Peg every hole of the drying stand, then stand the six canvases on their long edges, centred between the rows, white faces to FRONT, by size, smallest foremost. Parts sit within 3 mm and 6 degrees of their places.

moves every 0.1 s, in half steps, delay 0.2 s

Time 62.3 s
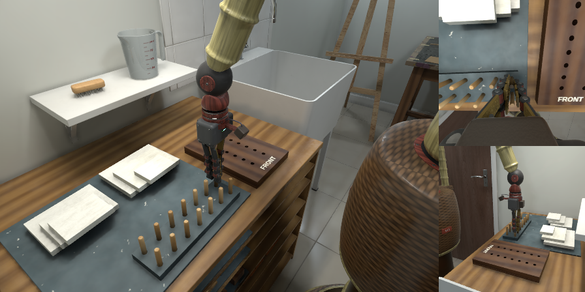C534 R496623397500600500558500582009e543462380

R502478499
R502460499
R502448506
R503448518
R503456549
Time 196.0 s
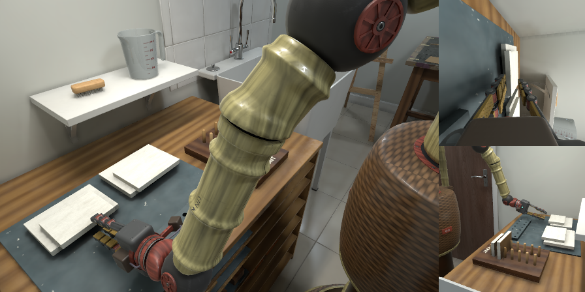C534 R432624351422529556476404517030e533511326

R480510518
R475514523
R475512521
R476510519
R479504516
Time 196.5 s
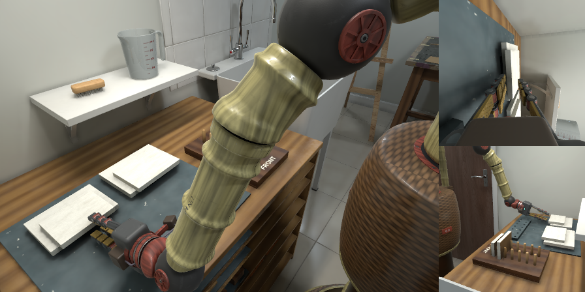C534 R427627354422529556476404517030e530515329

R488490509
R497480503
R502476501
R502476501
R501474502
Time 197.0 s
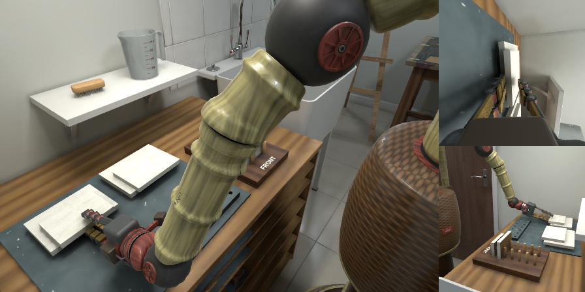C534 R423627357422529556476404517030e529515331

R499476502
hold
hold
R504496501
R504494499500500500470
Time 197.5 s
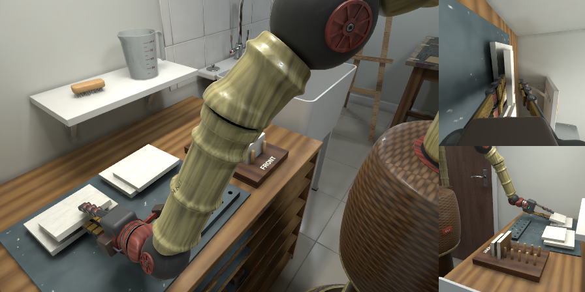C534 R423623358422529556476404517030e529512332

hold
hold
R502496501
hold
hold
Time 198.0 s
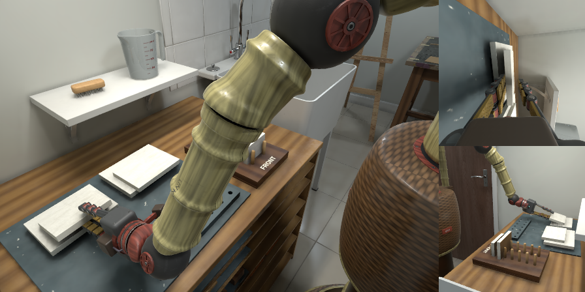C534 R423622357422529556476404517027e529512332

hold
hold
hold
hold
R507476504499500502500
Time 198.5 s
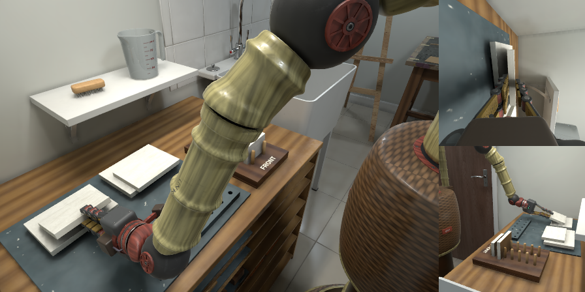C534 R423623358422529556476404517015e529512332

R513456511497504503500
R530440527489516507500
R546438542485530512500
R555444550478542518500
R555454552473550522500
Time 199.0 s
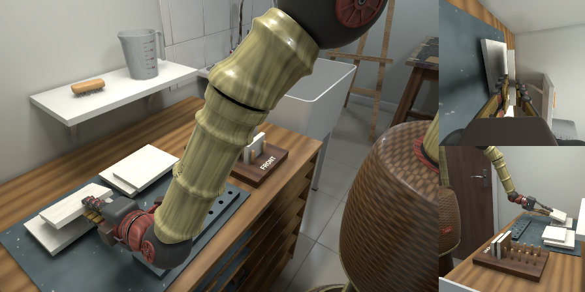C534 R427614362425530559481405524015e533502333

R555462552471554522500
R557468551471554522500
R557470551471554524500
R558470553469554525500
R558472553469554523500
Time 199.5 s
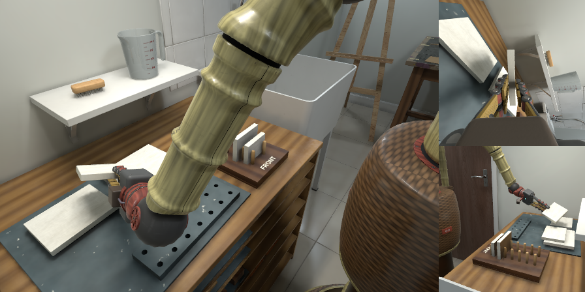C534 R441604375451536579515414549015e536493334

R559476552469554523500
R561478552471554522500
R559480551471552522500
R559480551469552523500
R559480551469554523500
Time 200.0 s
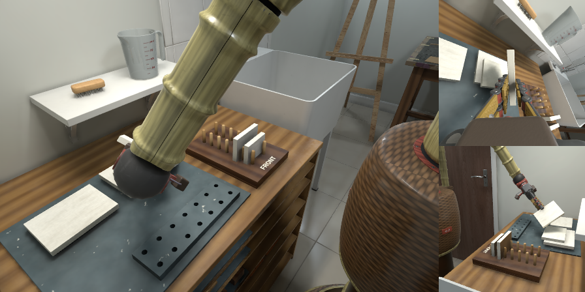C534 R456599389481553583557437553015e539482342

R559482551469554523500
R559484551469554523500
R559482552471554522500
R559484552471552522500
R559486551469552523500
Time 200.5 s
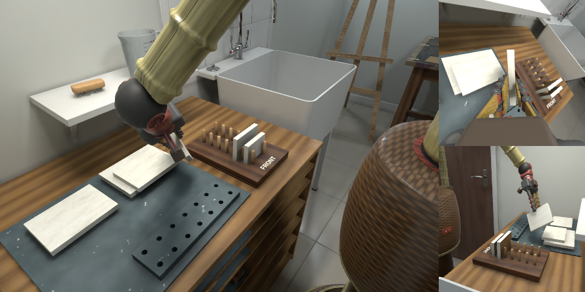C534 R471595403505574568588465532015e546471355

R561486550469552523500
R559486551469552523500
R559488551469552523500
R557488551471552522500
R557488551470552520500e539488554
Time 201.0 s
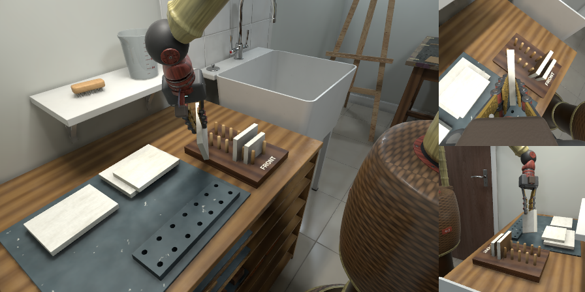C534 R486592417513591539599489492015e557461370

R559490551470552520500
R562492554471550522500
R563494558476542519500
R565500557481532513500
R552506546489520507500
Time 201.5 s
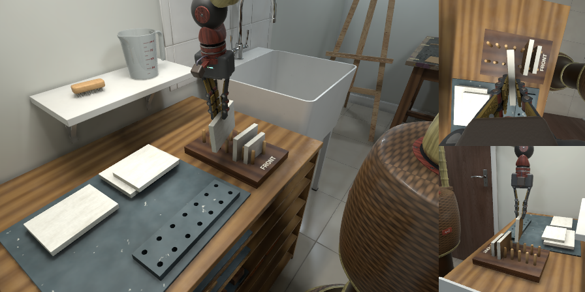C534 R501591431504600507586500449015e570457383

R535508530497510503500
R518506514
hold
hold
hold
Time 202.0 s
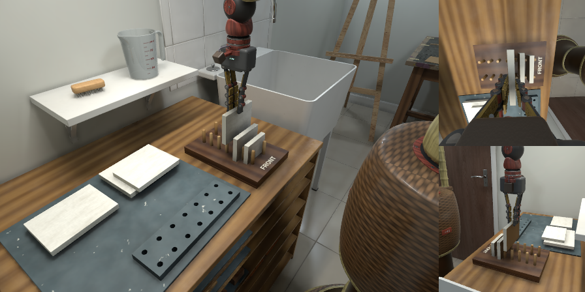C534 R511593440500600499579500438015e573457388

R506504498
R506510498
R504514499
R502516499
R502524499
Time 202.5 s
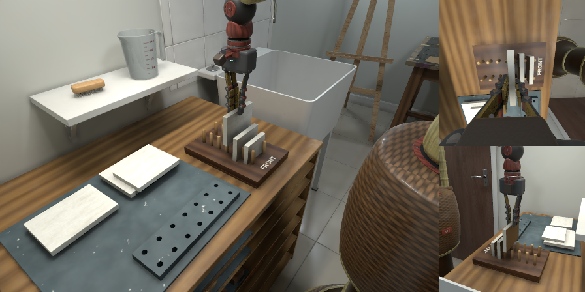C534 R511595440500600499579500438015e573458389

R502530499
R504536499
R504538499
R502528499
R502516499
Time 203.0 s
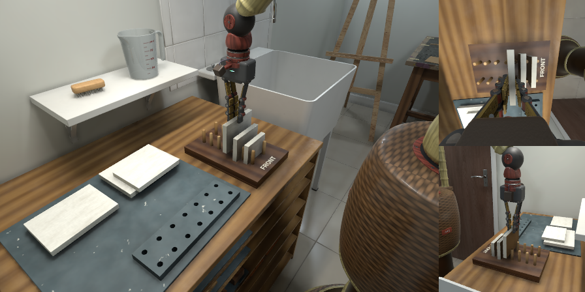C534 R511603440500600499579499438015e569463391

R504506499
hold
hold
hold
R504500499500500500510
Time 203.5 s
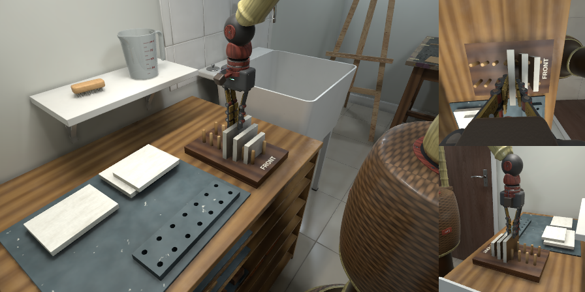C534 R511607440499600500579500438015e569464392

hold
hold
hold
hold
R502498501
hold
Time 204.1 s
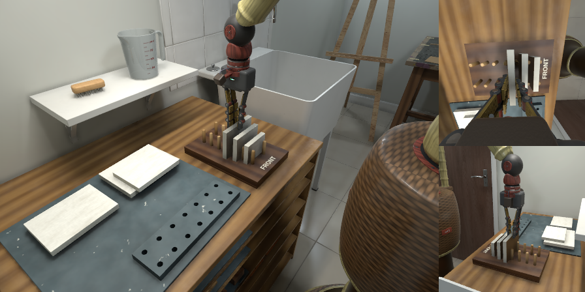C534 R511607440500600499579500438021e569464392

hold
R502486499500500500505
R502468499
R494454491503492497500
R479454477512478491500
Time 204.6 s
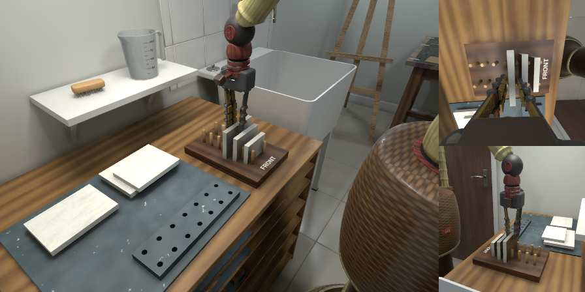C534 R511606440500600500579500438030e569463391

R468466467523462484500
R466482466529452478500
R467496469531448475500
R470500473533446475500
R472502472533444477500
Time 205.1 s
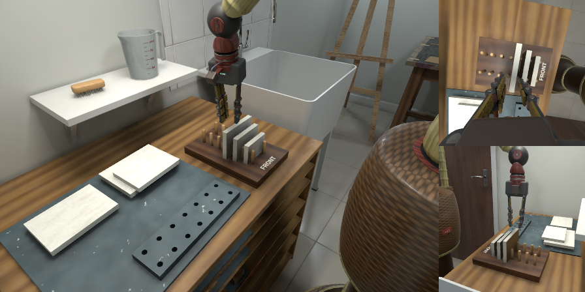C534 R504598433510598519593497464030e564461380

R472504472531444477500
R472504472531446477500
R470508473533446477500
R468508471533444477500
R471510470533444475500
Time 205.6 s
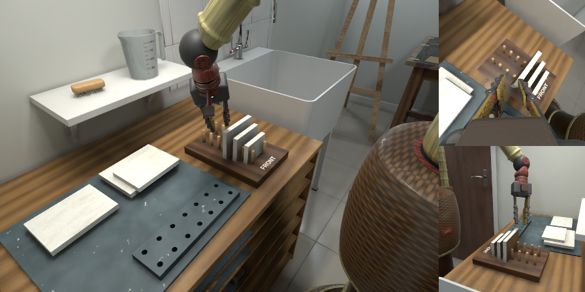C534 R495600426512584553597479510030e556466368

R472510472533446477500
R472512472531446477500
R472512472531444477500
R472514472533444477500
R472516472533446477500
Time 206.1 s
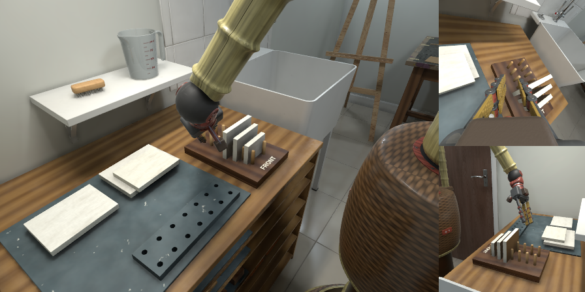C534 R486603418495563578574451545030e552476357

R472518472533446477500
R472518474531444477500
R474520474531444475500
R477520475533444475500
R477522475533444477500
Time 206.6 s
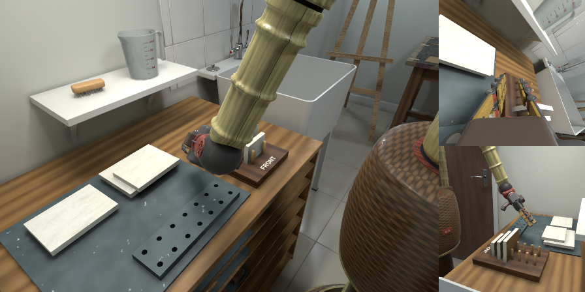C534 R478608411464542583534423554030e550486352

R477524475533446477500e485536514
R477528477531446477500e485534521
R480532478529448478500
R485536481525454479500
R486534485521464484500
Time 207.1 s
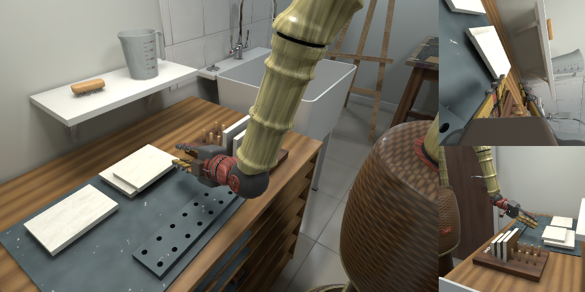C534 R470615404433530568492406534030e548495356

R491536490514478490500
R499530496507490496500
R502512499502496499500
hold
hold
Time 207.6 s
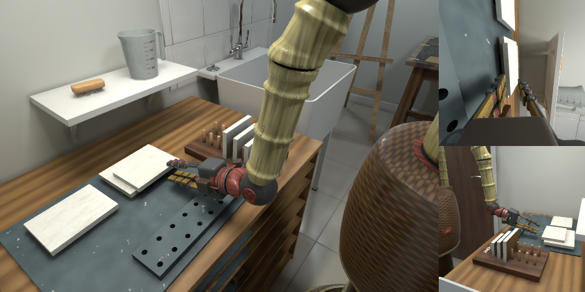C534 R466624400422529556477404517030e546503359

hold
R490504511
R478512518
R473514522
R475512521
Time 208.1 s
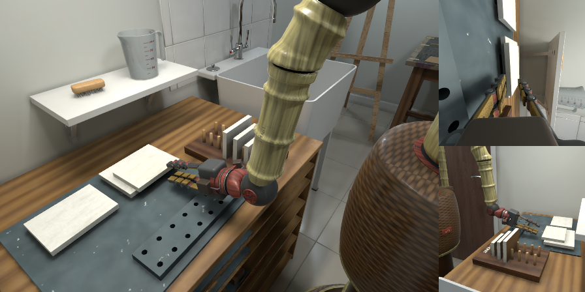C534 R465625401422529555477404517030e544505361

R477508521
R480504518
R488490509
R497478503
R502472501
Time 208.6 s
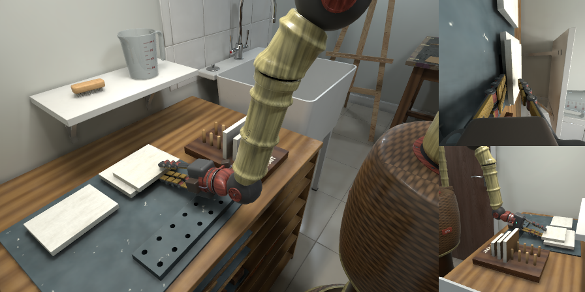C534 R458629407422529555477404517030e542508364

R501470502
R499472502
R499474502
R500482500
hold
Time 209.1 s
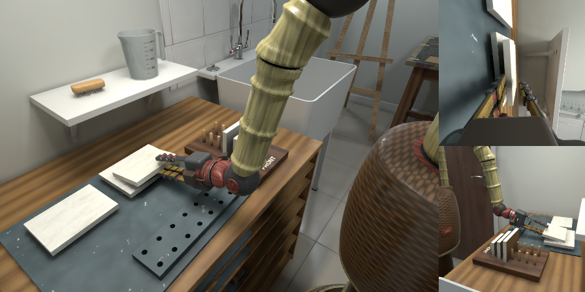C534 R457622407422529555476404517030e544502364

hold
R502498499500500500470
hold
hold
hold
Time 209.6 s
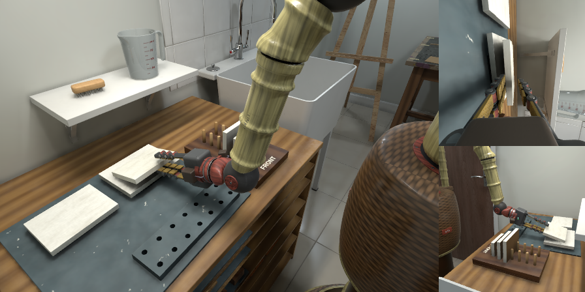C534 R457621407422529555476404517030e544502364

R504496501
hold
hold
hold
hold
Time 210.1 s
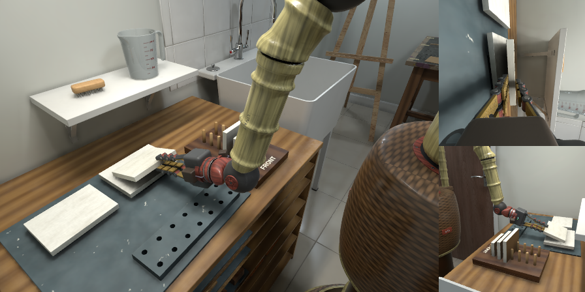C534 R457621407422529555476404517015e544502364

hold
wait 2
R504474501497504503500
R505454503493512506500
R505442505487524512500
R510442508479538516500
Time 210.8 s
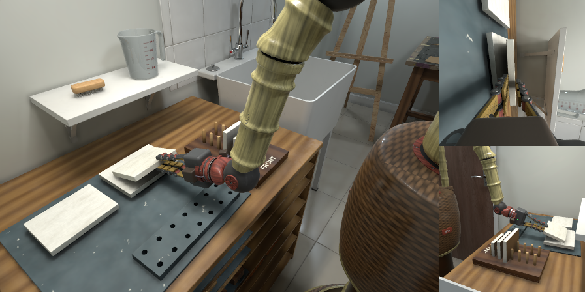C534 R457619407423529556478404519015e545498363

R513444511473546522500
R516448514471552524500
R521454517469554525500
R523452517469554525500
R528456519469554523500
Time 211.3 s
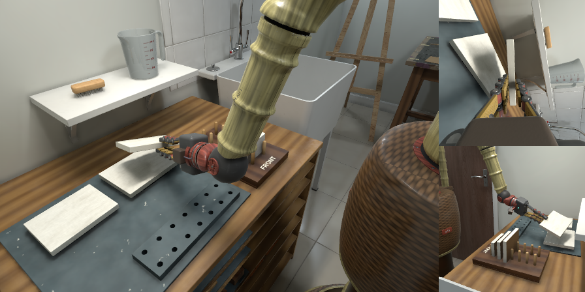C534 R460605410443533575505410543015e546487355

R528458519469554523500
R529462523469556525500
R531464525469556525500
R533466524469554525500
R535468524469554525500
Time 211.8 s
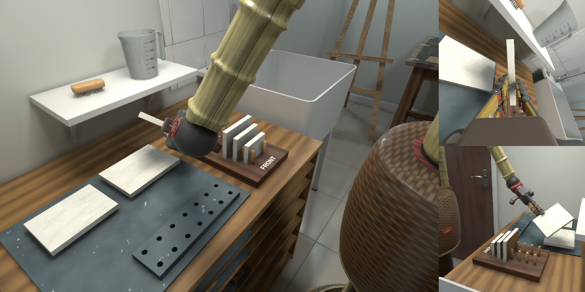C534 R467596416475548584548431554015e547477355

R536472528469554523500
R536474528467554523500
R538476527467554525500
R541478529469554525500
R539480529469554523500
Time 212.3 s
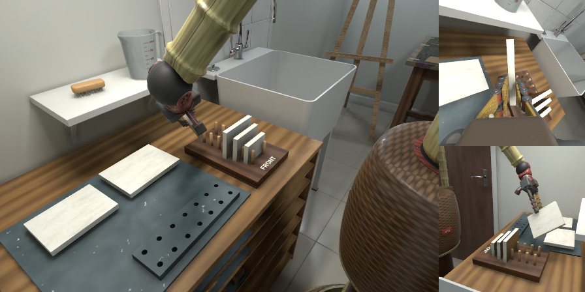C534 R476590422501569572583459538015e551467362

R539484529469554523500
R539484529469554523500
R541486529469554523500
R541488529469554525500
R539490529469554525500
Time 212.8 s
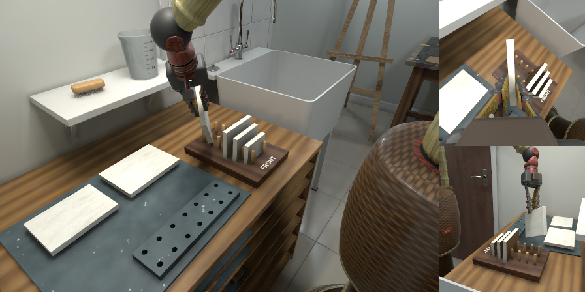C534 R486586430514588545599485500015e556460373

R539492529469554523500
R539494531469552523500
R542498532473548522500
R544502532476542519500
R538510527485530512500
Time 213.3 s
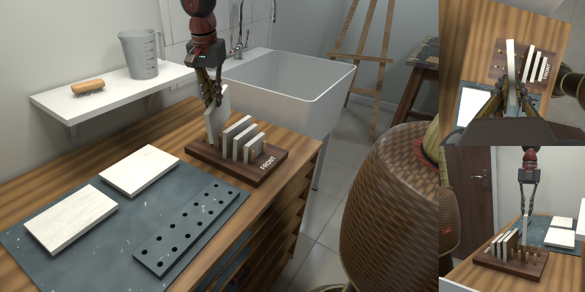C534 R495585438507599511589499455015e565456385

R531516523491516506500
R518512512
hold
hold
hold
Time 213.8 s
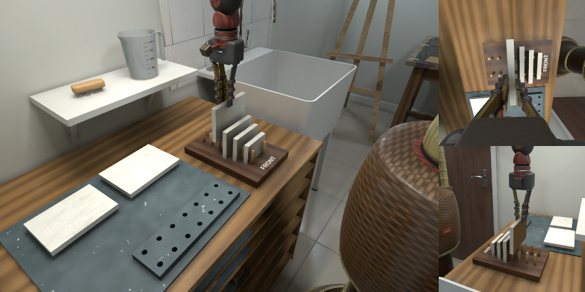C534 R503589443500600500579500439015e568457390

R504496501495500503500
R504498501491500506500
R505504503491500506500
R504512501495500505500
R501522498
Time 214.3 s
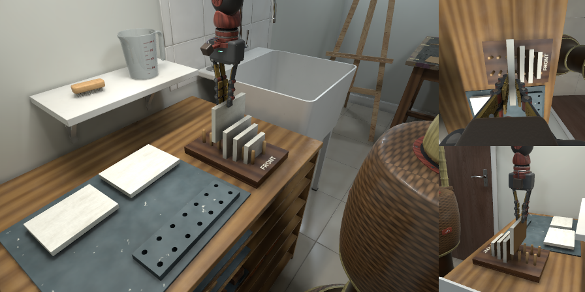C534 R503589443498600496579499439015e569458392

R501530498
R502536499
R504536501
R504528499
R504518499
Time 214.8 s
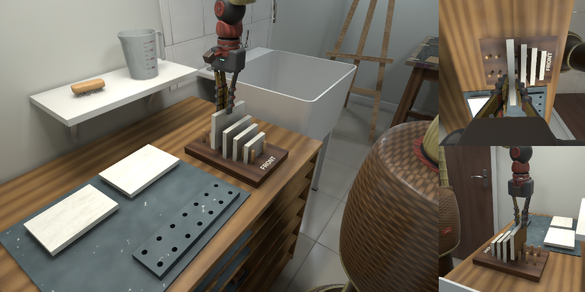C534 R502597443496600494579500439015e567462394

R504506499
hold
hold
hold
R502496499499500498500
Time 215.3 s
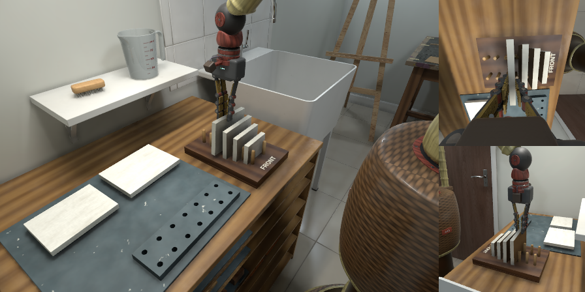C534 R503601443496600495579500439015e566463395

R502496499503500497500
R502498499505502497500
R502500499507502496500
R502502499505500497500
R504502499503500497500
